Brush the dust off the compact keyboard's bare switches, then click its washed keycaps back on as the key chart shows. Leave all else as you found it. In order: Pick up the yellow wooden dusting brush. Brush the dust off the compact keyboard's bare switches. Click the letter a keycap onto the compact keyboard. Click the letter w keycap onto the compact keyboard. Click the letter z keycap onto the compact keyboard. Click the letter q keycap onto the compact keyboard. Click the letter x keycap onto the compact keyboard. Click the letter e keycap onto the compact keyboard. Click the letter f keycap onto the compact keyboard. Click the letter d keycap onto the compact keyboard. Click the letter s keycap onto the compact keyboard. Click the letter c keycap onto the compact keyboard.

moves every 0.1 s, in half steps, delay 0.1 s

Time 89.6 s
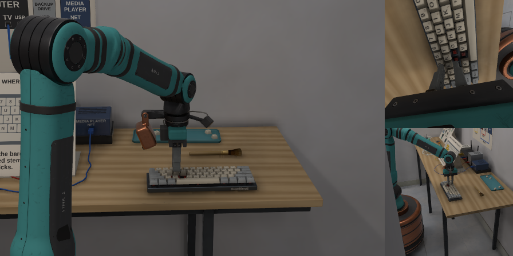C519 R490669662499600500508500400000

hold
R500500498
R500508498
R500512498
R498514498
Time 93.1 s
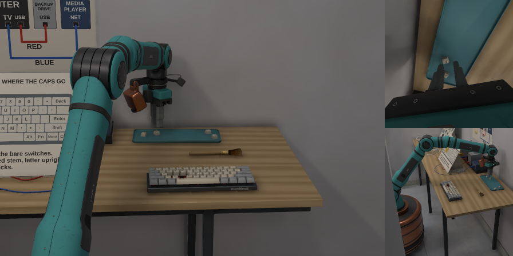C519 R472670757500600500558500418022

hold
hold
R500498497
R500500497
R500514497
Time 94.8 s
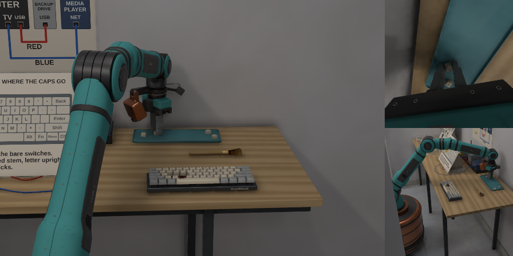C519 R472678758500600500559500419019

hold
hold
hold
hold
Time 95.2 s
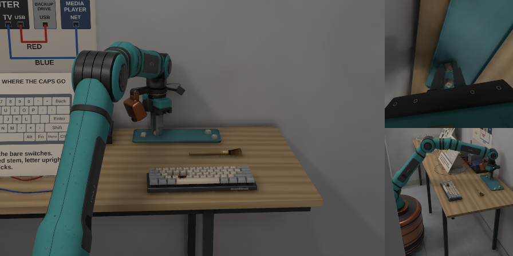C519 R472678758500600500559500419018

R500498497500500500493
hold
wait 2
R500488497
R500468497
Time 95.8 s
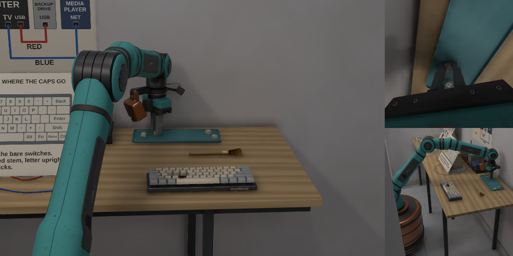C519 R472678758500600500559500419017

R500450497
R500438497
R505440479502512501500
R515450442500532500500
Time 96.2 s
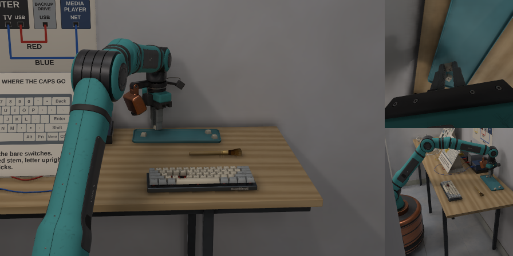C519 R472670758500600500558500419017

R525456400500554500500
R534460364500572500500
R538460345500584500500
R539464334500594500500
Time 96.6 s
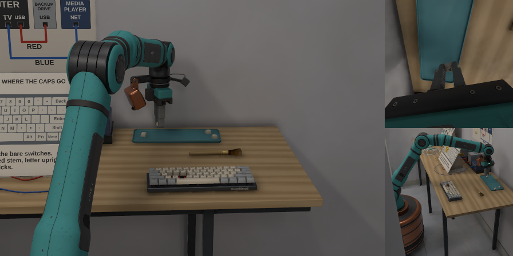C519 R476664741500600500529500404017

R541470331500600500500
R540474330500604500500
R540480333500608500500
R540484335500610500500
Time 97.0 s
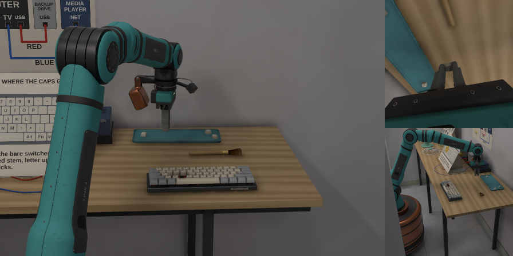C519 R482661716500600501476501403017

R540492336498610500500
R539496333498610501500
R541502329498608501500
R541508328499604498500
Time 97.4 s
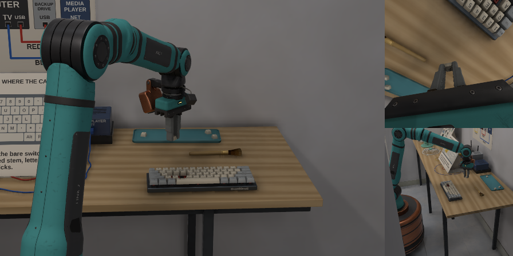C519 R488660691499600500427500432017

R539514332499596499500
R539518339498588499500
R533520362498576499500
R526520392500558500500
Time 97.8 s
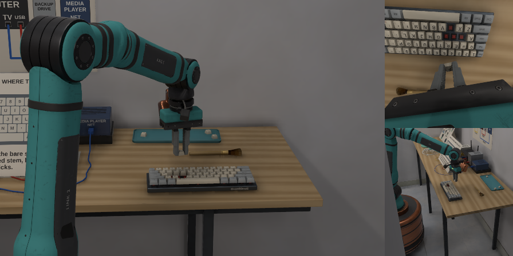C519 R494663667499600500403500475017

R517518428501538498500
hold
hold
R501500494500504500500
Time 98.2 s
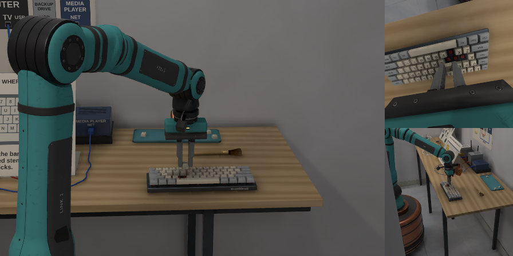C519 R496665658500600501400500491017

hold
hold
R500498498500500500500
R500504498
R500516498
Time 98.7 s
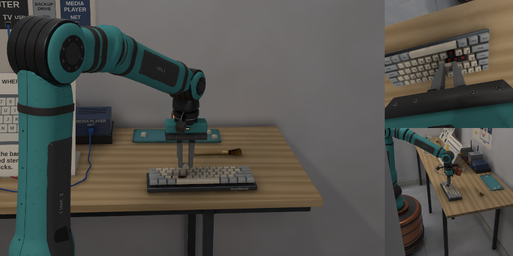C519 R496665658500600500400500492017

R498526498
R498530498
R498524498
R500516498
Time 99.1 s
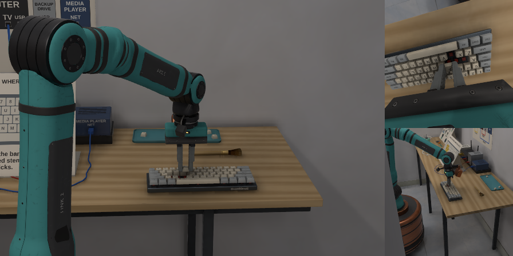C519 R496669658500600500400500492017

R500508498
hold
R500500498500500500515
R500498498500500500504
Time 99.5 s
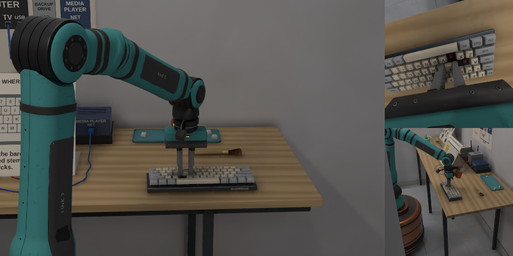C519 R496671658500600500400500492017

hold
hold
hold
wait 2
R498490498
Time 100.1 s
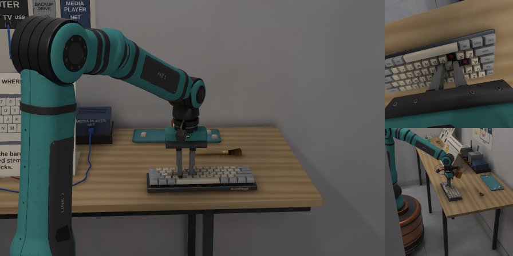C519 R497671658500600500400500492021

R498482498
R498482498
hold
hold
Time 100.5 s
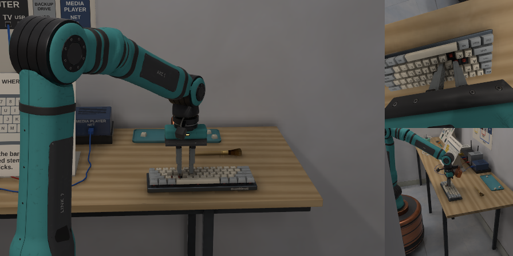C519 R496669657500600500400500492021

hold
R500498498500500500479
hold
hold
hold
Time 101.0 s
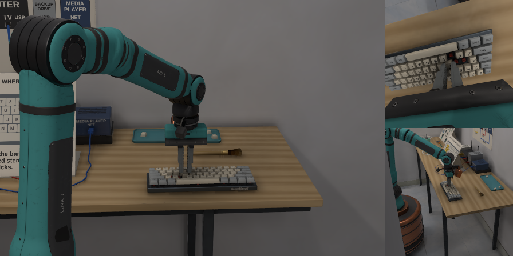C519 R496669657500600500400500491000

R500502500
R500508500
R498512500
R498514498
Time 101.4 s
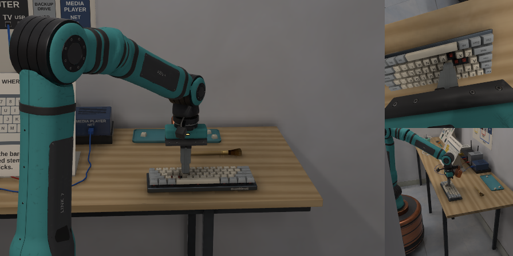C519 R496670658500600500400500492000

R498512498
R500510498
R500508498
hold
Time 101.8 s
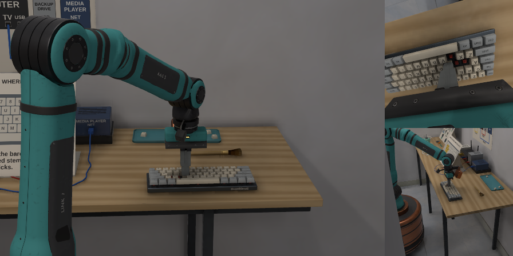C519 R496671658500600500400500491000

hold
R498480498
R498458498
R498444498
R502444504500502500500
